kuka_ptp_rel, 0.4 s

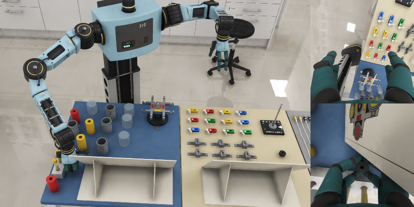R joints 63 73 -101 83 86 -53 33, 409 -465 32, 0 0 -100, 93 -36 0, 0, tips 19 -8 129, 19 8 130, -19 7 129, -19 -8 130. L joints 126 108 -114 134 -90 105 13, 303 389 306, 0 0 -100, 96 -26 0, 112, tips 19 66 131, 19 -66 131, -19 -66 131, -19 66 131. Torso joints 803. Base. Camera 1309 -533 1226, -64 35 -68, 46 89 2

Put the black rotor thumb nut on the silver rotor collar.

R: PTP_REL {A1 4.25, A2 5.91, A3 3.62, A4 7.54, A5 -0.69, A6 -7.87, A7 1.05}
R: SET_thumb({thumb_x -0.2, thumb_y 2.7, thumb_z -1.4})
R: SET_index({index_x 0.0, index_y -4.3, index_z -1.8})
R: SET_middle({middle_x 0.0, middle_y -5.4, middle_z -2.9})
R: SET_ring({ring_x 0.0, ring_y 4.3, ring_z -3.1})
L: PTP_REL {A1 0.00, A2 -0.06, A3 -0.02, A4 -0.04, A5 0.01, A6 -0.03, A7 0.01}
